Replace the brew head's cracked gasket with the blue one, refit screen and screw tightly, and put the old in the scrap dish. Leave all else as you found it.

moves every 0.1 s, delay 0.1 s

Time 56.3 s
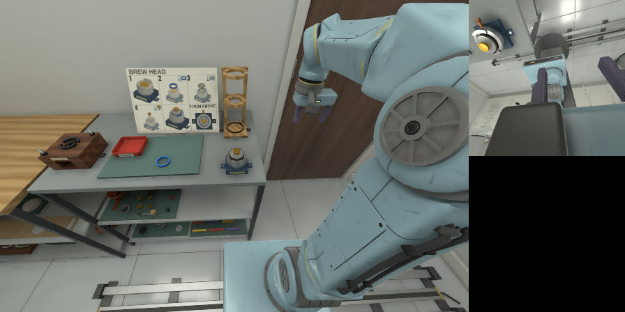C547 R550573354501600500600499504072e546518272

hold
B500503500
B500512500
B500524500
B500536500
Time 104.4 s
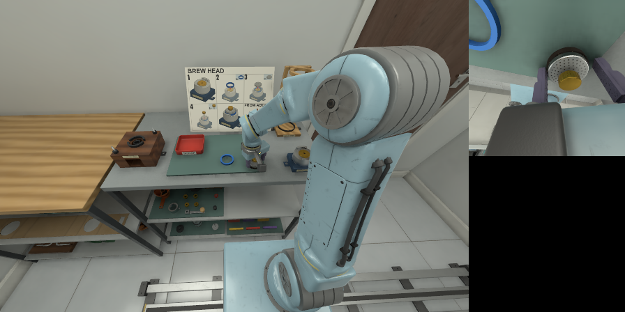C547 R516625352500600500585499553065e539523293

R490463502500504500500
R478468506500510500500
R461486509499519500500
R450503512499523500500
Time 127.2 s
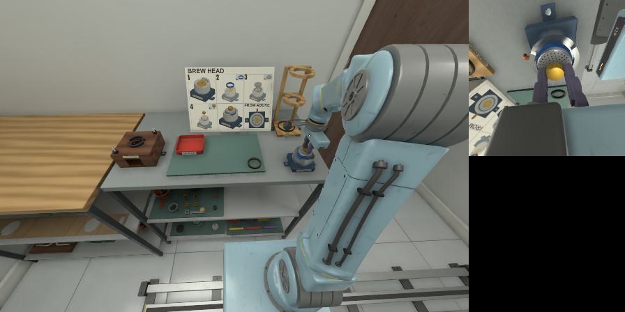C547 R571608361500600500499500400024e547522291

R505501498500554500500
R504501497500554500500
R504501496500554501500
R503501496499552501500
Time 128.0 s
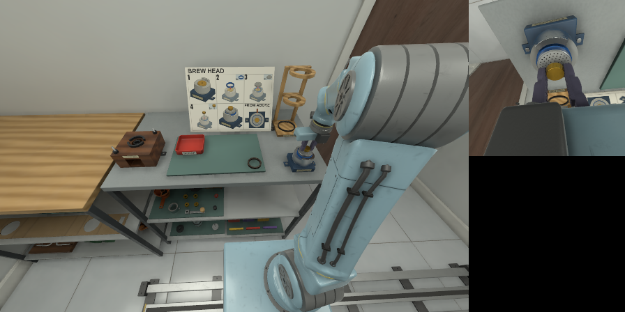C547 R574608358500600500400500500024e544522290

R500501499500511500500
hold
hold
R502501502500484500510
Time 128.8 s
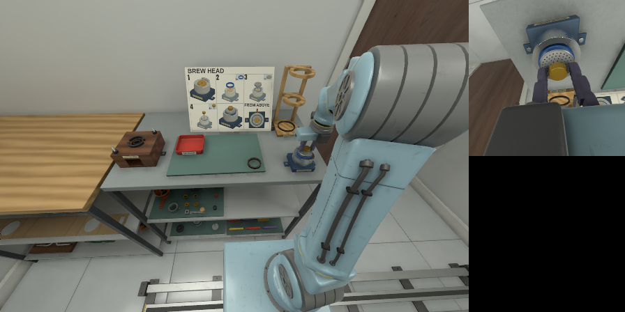C547 R575608358500600500401500483032e545522291

R497500505500448500500
R495500505500446500500
R494500504501447500500
R493500503501448500500
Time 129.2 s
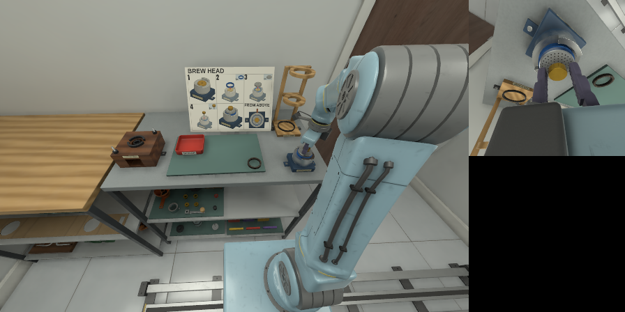C547 R573608361500600500442500418032e546522292

R493500501500448500500
R493500500500447500500
R494500499500447500500
R494500497500447500500
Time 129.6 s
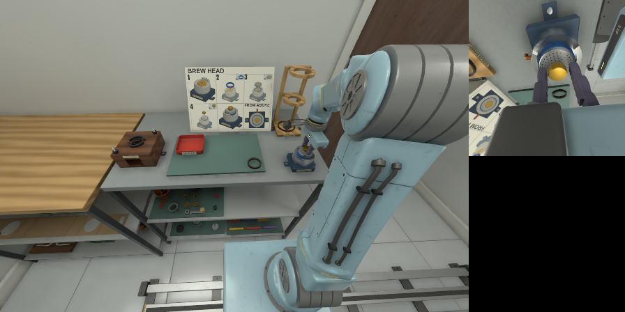C547 R570608361500600500518500402032e548522291

R494500496500446500500
R495499495501447500500
R496500494501447500500
R497500493501448500500
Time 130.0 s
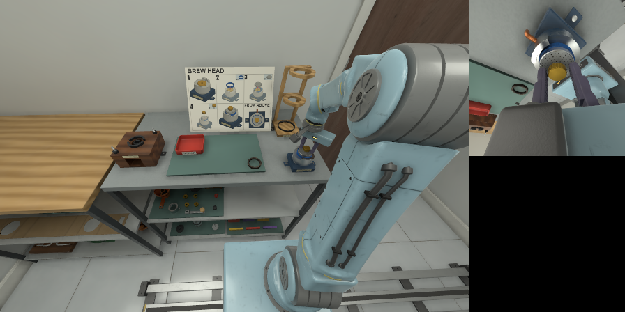C547 R568608360500600500582500443032e549521289

R499500493500449499500
R500500493500449499500
R501500494501449500500
R503500494501450500500
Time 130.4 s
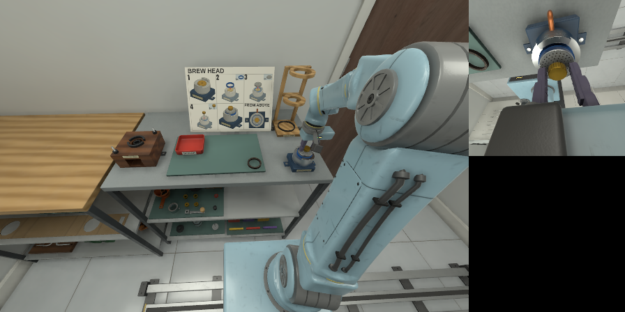C547 R567608357500600500599500517032e549521286

R504500494500451500500
R505500495500451500500
R505500496500451500500
R505500497500451500500
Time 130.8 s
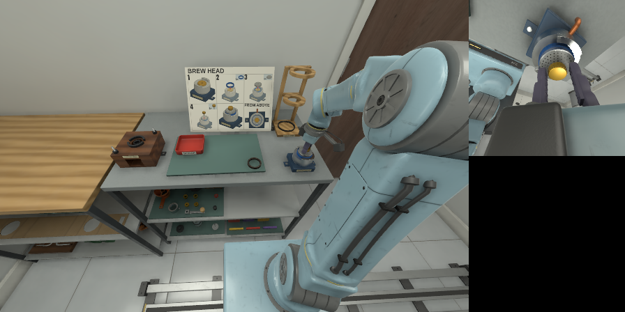C547 R569608355500600500561500579032e550520284

R506500499501451500500
R507500500501451500500
R506500501500455500500
R505500503500461500500
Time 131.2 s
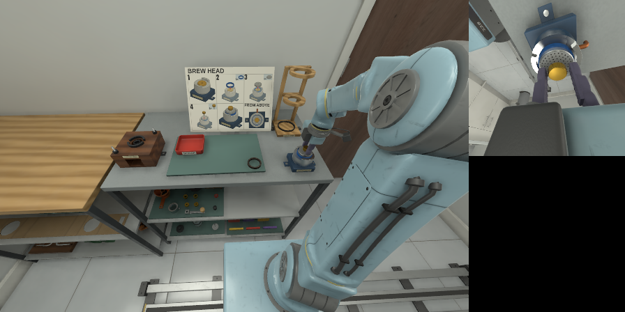C547 R571608354500600500493500600032e552520284

R502500503500475500500
hold
R500500500
hold
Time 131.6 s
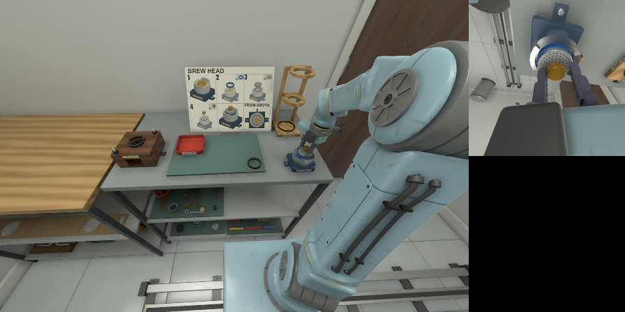C547 R572608355500600500457500590032e553520285

R500500500500502500468
R498500500500514500500
R497500500500529500500
R495500500500541500500
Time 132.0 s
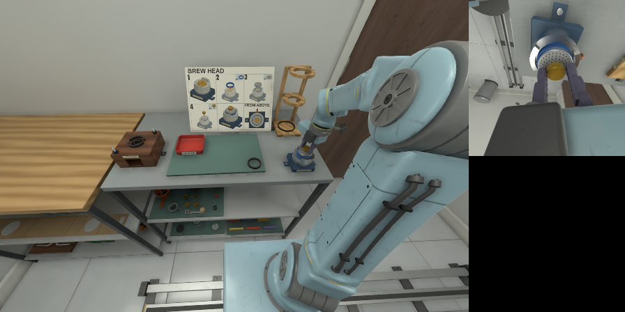C547 R572608355500600500464500593025e552520285

R495500500500546500500
R495500501500548500500
R495500502500548500500
R495500503500549500500
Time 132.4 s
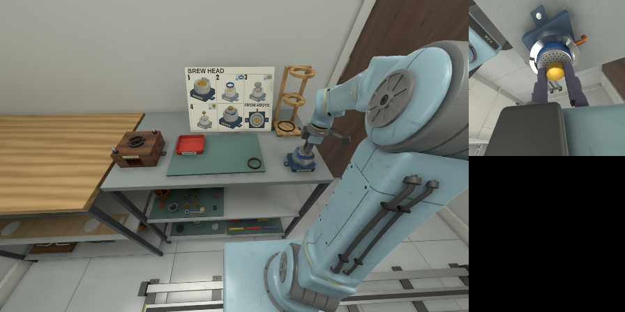C547 R570608355500600500529500596024e551520285

R496500503500548500500
R497500504500549501500
R498500505500550501500
R498500505499551500500
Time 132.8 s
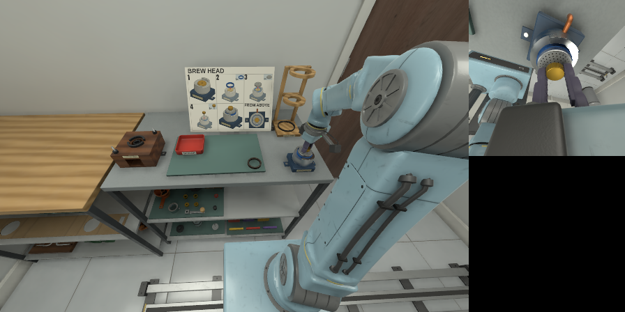C547 R568608356500600500585500552024e550520285

R499500505499550500500
R501500506500551501500
R502500505500551501500
R503500505500553501500
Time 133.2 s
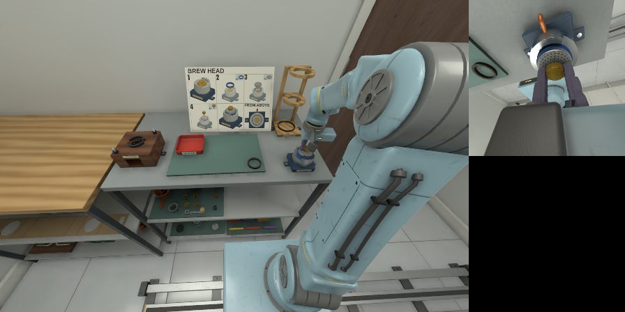C547 R568608358501600500598500480024e549521288

R504500505500553501500
R505500504500552501500
R505501503500553501500
R506501502500554500500
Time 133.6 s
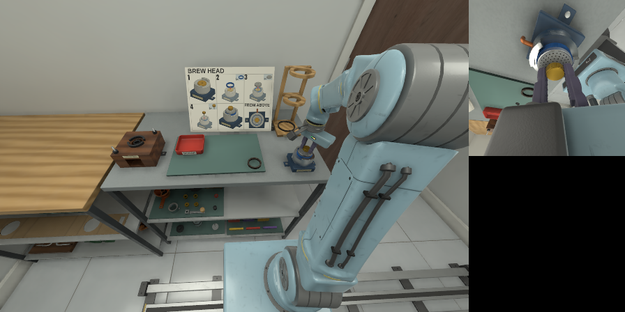C547 R569608360500600500555500416024e548521290

R506501501500554500500
R506501500500553501500
R506501498499554501500
R506501497499553500500
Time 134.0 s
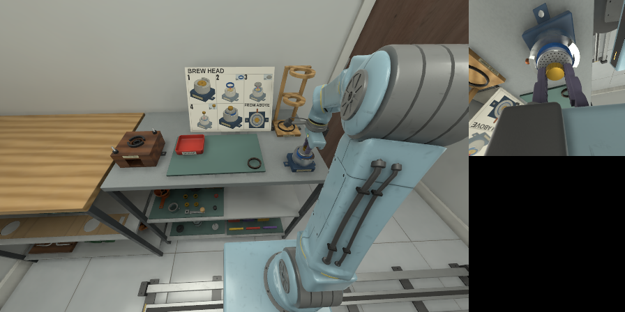C547 R571608361500600500478500402024e547522291

R505501496499552500500
R504501495499552500500
R503501495499553501500
R502501494499551501500
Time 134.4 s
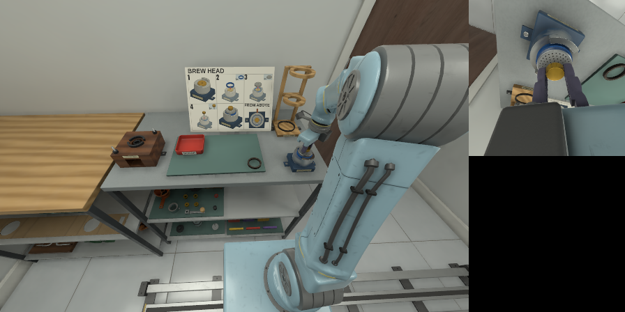C547 R573608359500600500415500448024e546522291

R501501495499546501500
R501501495500540501500
R500501497500526500500
hold
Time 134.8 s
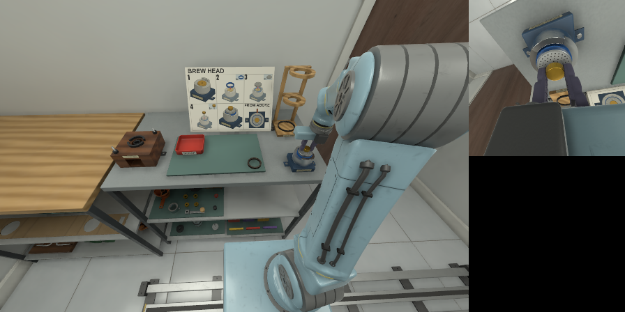C547 R574608358500600500400500507024e544522290

hold
hold
R502501501500484500510
R504501503500467500508
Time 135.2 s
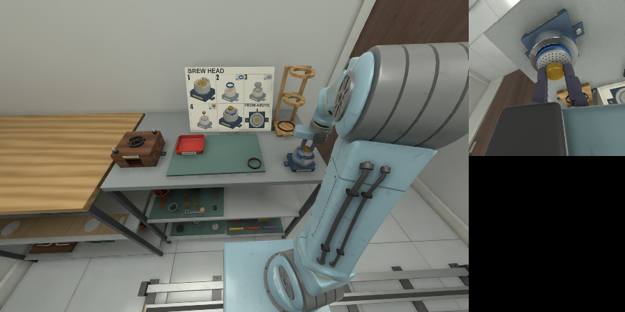C547 R574608357500600500403500523024e544521290

R503501505500457500500
R499500507500452500500
R497499507500448500500
R496499505500447500500
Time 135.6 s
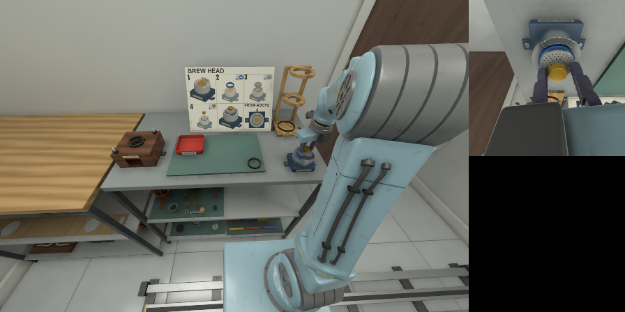C547 R574608359500600500406500465034e545522292

R495500504500447500500
R494500504500446500500
R493500503500447500500
R493500501501447500500
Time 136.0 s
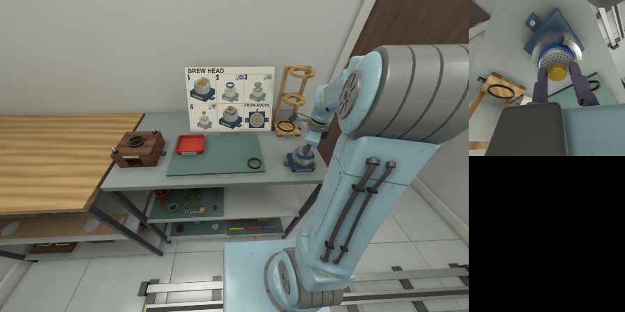C547 R573608361500600500451500413032e547522292

R493500500501448500500
R493500498500446500500
R494500497500447500500
R495500496501446500500
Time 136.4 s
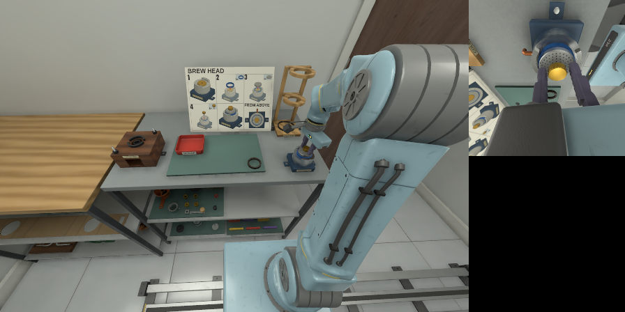C547 R569608361500600500537500407032e548522291

R495500495501447500500
R496499494500447499500
R498499493500448499500
R499500493500450500500
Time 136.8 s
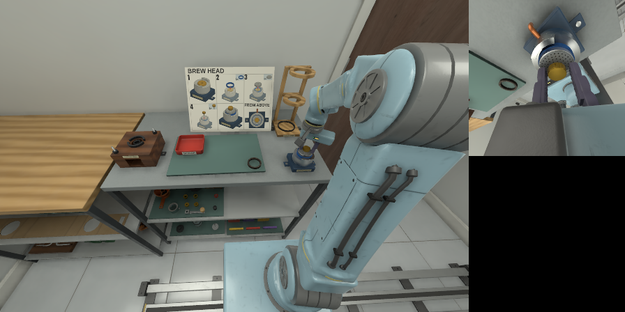C547 R567608359500600500592500462032e549521288

R500500494501451500500
R501500494501450500500
R502500494500451500500
R504500494500451500500
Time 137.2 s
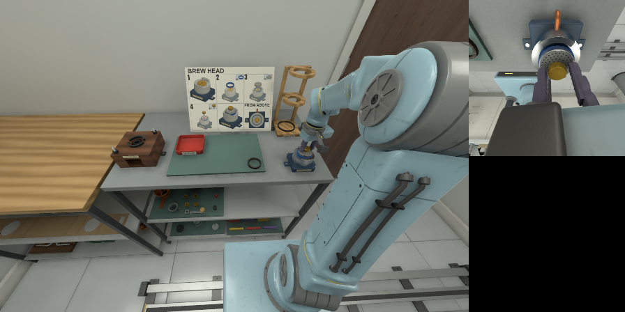C547 R567608356500600500594500535032e550520285

R504500495500452500500
R505500496501452500500
R506500498501451500500
R507499498500451500500
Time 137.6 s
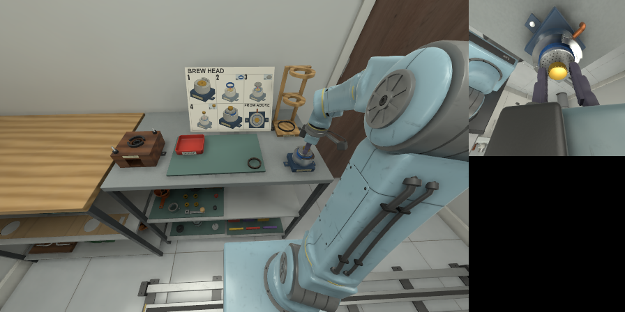C547 R569608354500600500546500589032e551520284

R506500500500452500500
R505500501501456500500
R504500503501461500500
R503500503500474500500
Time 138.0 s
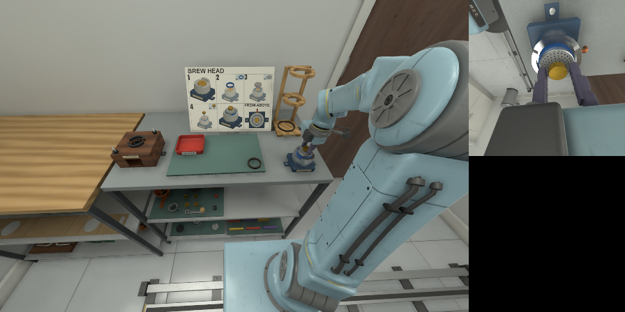C547 R572608354500600500478500597032e552520284

hold
R500500500500498500500
hold
R500500500500501500468
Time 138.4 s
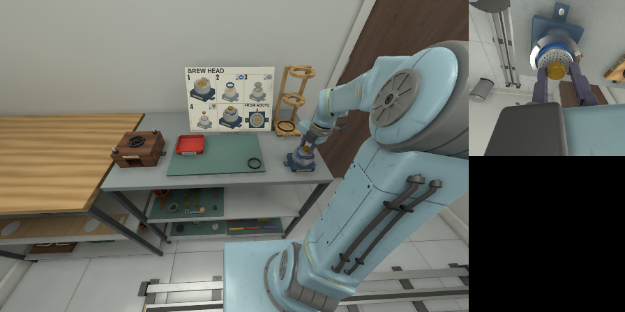C547 R572608355500600500455500589032e553520285

R498500499500513500500
R496500499500529500500
R495500499500541500500
R495500499499546500500
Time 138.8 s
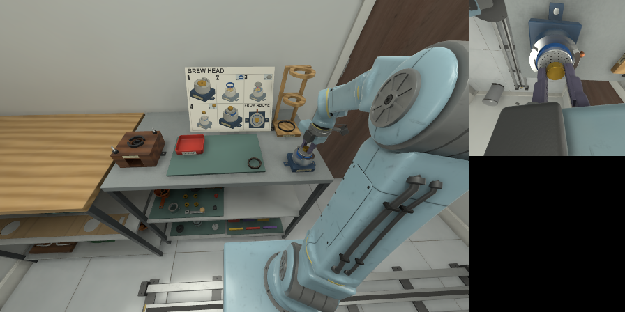C547 R572608355500600500475500597025e552520284

R495500500499548501500
R495500501500550501500
R495500502499549500500
R496500503499549500500
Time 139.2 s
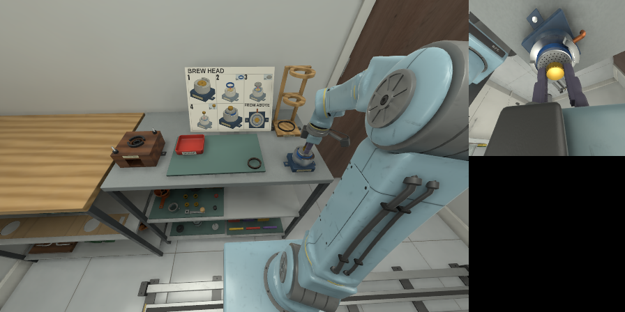C547 R569608355500600501543499590024e551520284

R497500503499549500500
R498500504499549501500
R498500504499549501500
R499501505499549501500
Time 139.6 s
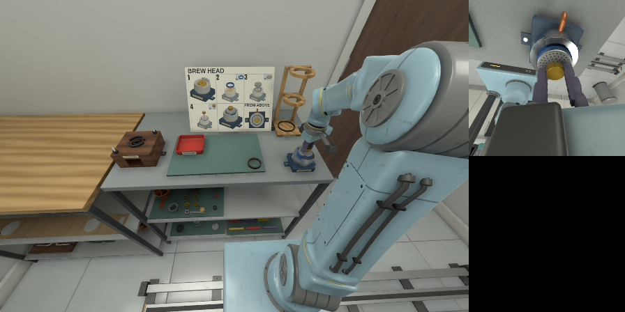C547 R568608356500600501593499538024e550520286

R500501505499551501500
R501501505499551501500
R502501504500550501500
R503501504500551501500
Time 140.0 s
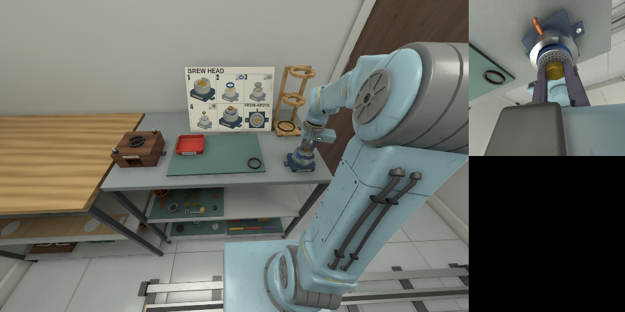C547 R568608359501600500594499465024e549521288

R504501503500552501500
R505501503500554501500
R506501502500554501500
R506501501500553501500
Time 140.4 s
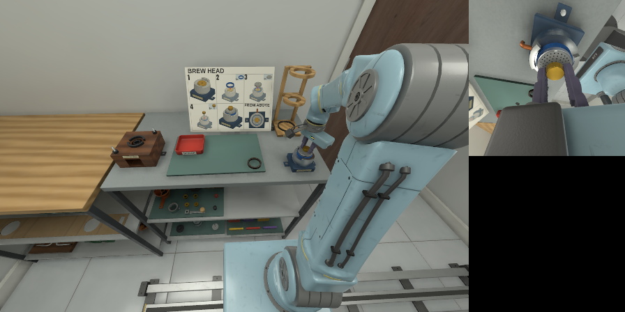C547 R569608360501600500542500409024e548522290

R506501499500553501500
R506501498500554500500
R506501497499553500500
R505501496499553500500
